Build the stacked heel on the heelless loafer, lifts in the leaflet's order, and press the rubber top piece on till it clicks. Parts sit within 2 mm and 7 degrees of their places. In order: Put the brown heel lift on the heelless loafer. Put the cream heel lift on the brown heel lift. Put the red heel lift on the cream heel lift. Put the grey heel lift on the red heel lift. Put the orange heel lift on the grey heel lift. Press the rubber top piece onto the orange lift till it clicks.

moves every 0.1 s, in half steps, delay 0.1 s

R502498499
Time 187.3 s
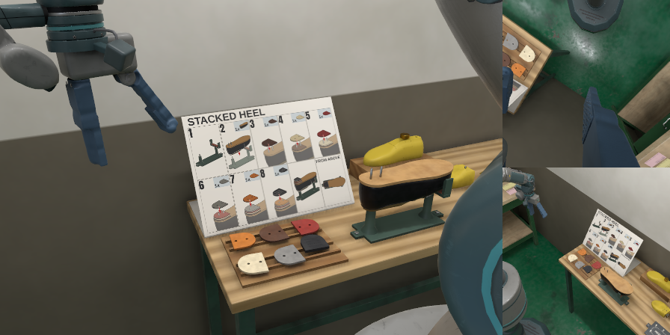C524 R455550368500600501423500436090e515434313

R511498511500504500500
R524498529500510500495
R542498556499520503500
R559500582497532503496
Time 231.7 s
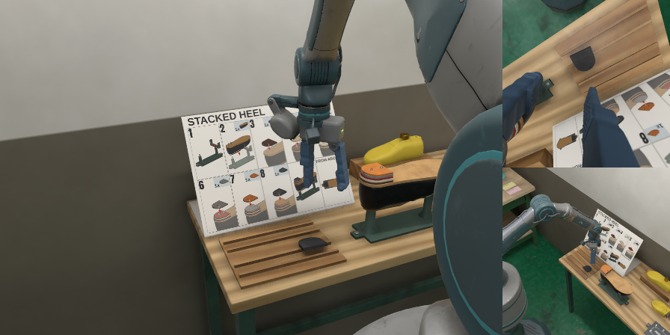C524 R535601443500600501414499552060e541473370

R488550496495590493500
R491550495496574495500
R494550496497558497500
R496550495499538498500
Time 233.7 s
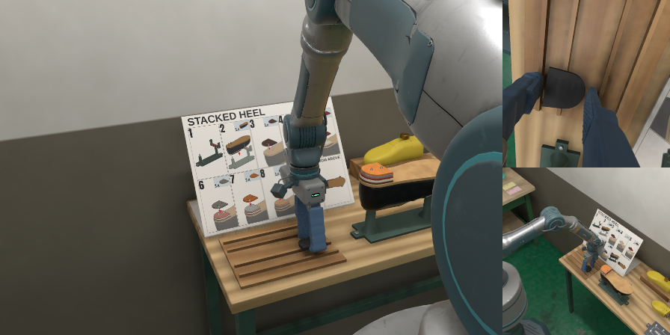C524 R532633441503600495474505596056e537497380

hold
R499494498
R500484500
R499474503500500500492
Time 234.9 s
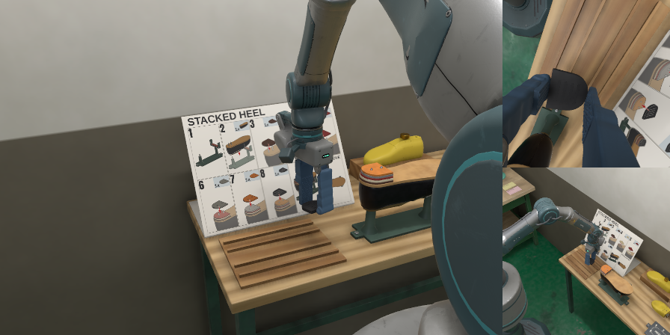C524 R533608443501600501442500582050e539481374

R529416512508400514500
R538424515507400517500
R553438520503400518500
R565454523500400517500
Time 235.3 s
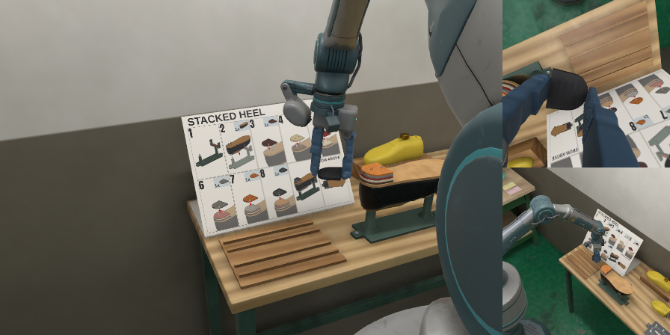C524 R540592447489599504403488522050e547470368

R576476528499416513500
R578492529497438510500
R567502523498466505500
R552506516501486502500
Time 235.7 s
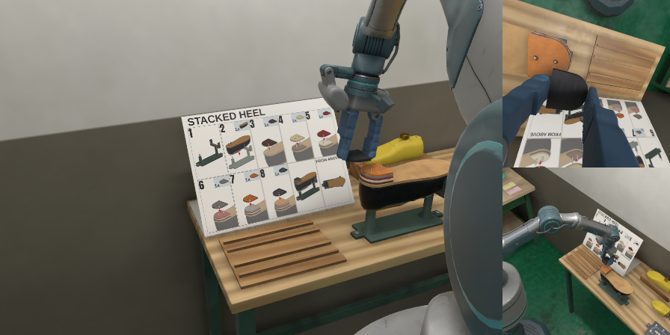C524 R556588453480598493407479470050e558478373

R528504506
hold
hold
hold
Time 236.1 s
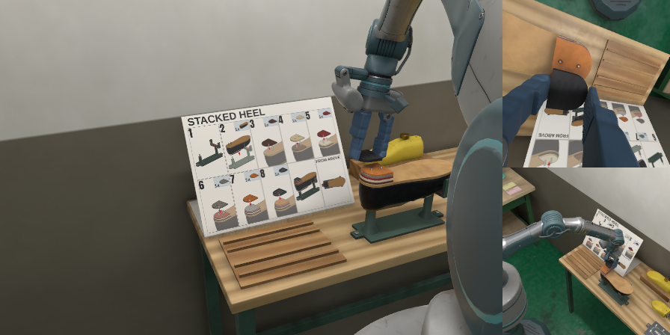C524 R561589455480598493408479467050e562483375

R506498483
R513498469
R515498462500502500500
R514502464
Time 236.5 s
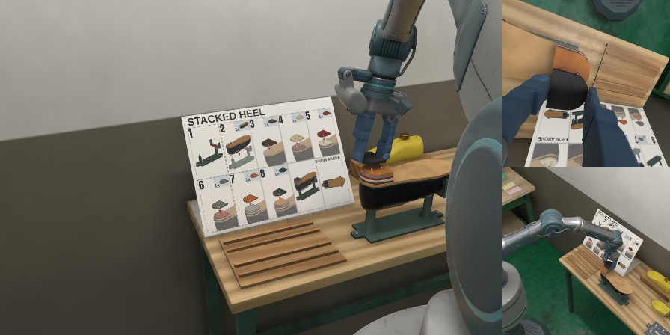C524 R563589451480598494408479467050e562481373

R509506475
R506508483
R503508490
R502506495
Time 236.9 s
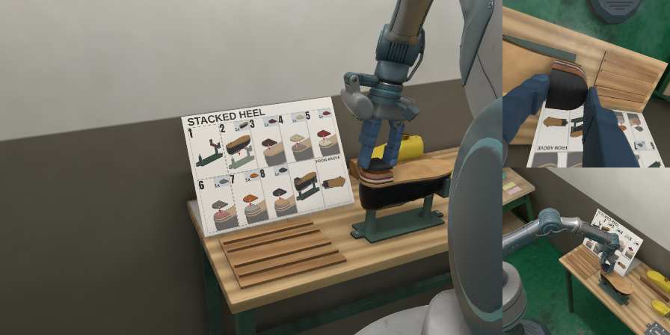C524 R565591447480598493408479468051e564478371

R500504496
hold
hold
R499506498
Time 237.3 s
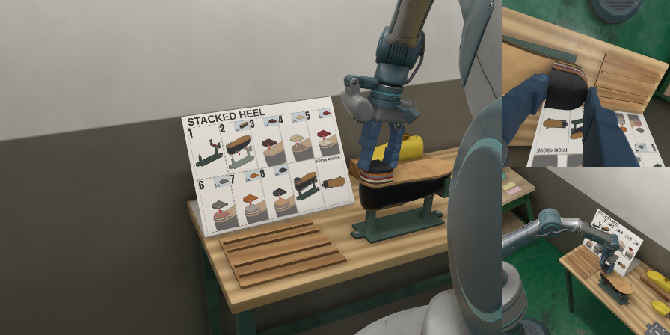C524 R565592447480598493408479468052e564478372

R499512498
R501516497
R501522497
hold
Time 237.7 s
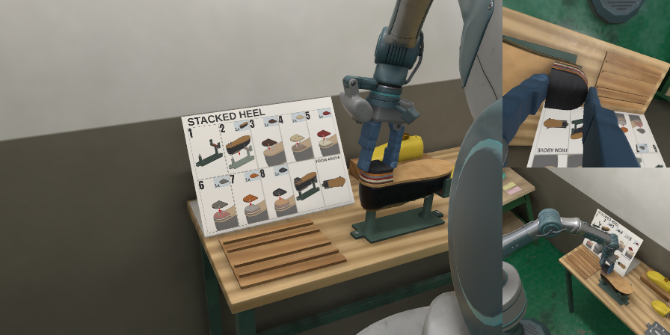C524 R565593447481598494407480468052e563478372

R501520497
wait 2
R501512497
R501502497
R501496497
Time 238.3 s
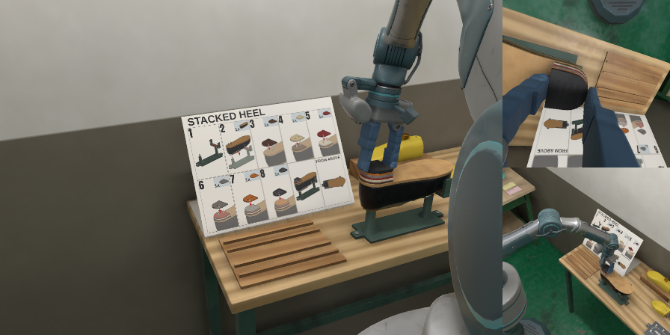C524 R565593447482598494407481468052e563479372

R502490495
R502488495
hold
hold
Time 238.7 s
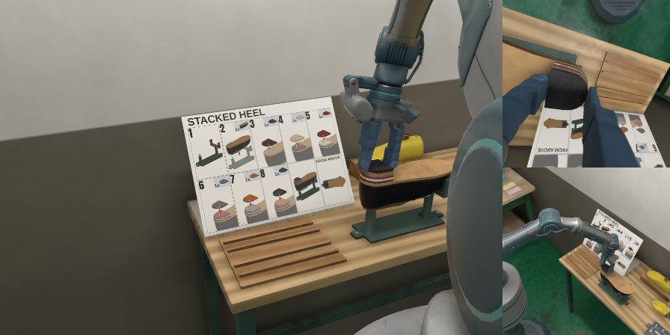C524 R565592447481598493408480468052e564478371

hold
R499498498
R499502496500500500512
hold
hold
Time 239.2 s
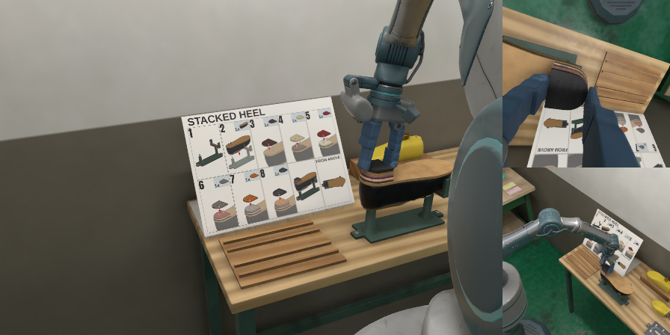C524 R565592447481598494407480468054e563478371

hold
R501496497
R501486497
R501472497
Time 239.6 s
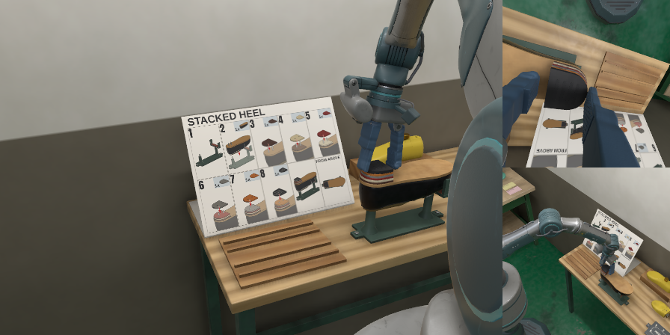C524 R565592447480598493408479468064e564478372

R499452496
R498436494
R503420486
R507410475
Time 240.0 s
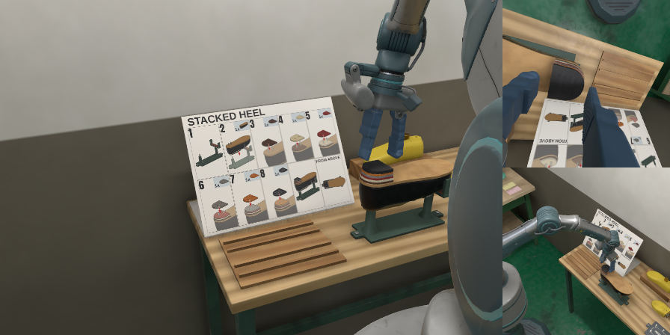C524 R565584447481598494408480468064e563473369

R512416465
R512434461
R509464473
R502486488498500501500
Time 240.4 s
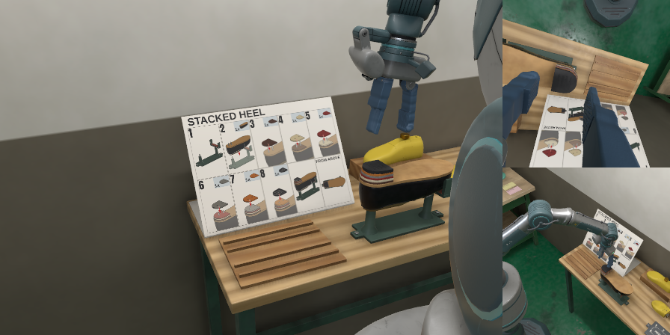C524 R567568441481598494408480468064e563462361

hold
R499498498
hold
hold
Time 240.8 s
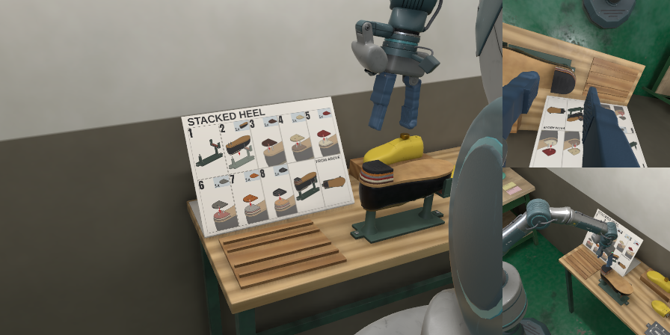C524 R567566440480598493408479468064e563461360

hold
hold
hold
hold
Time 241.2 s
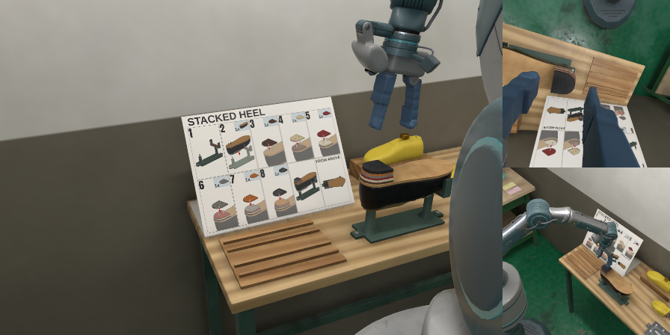C524 R567566440480598493408479468064e563461360

hold
hold
hold
hold
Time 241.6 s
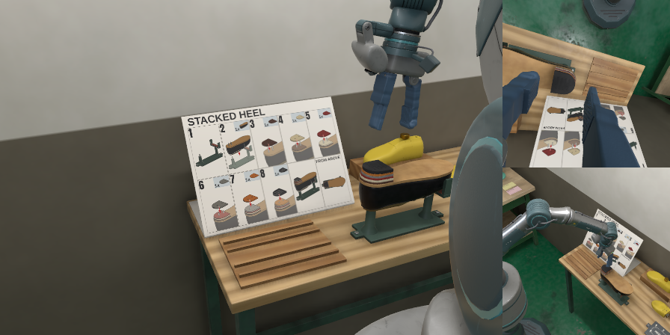C524 R567566440480598493408479468064e563461360

done
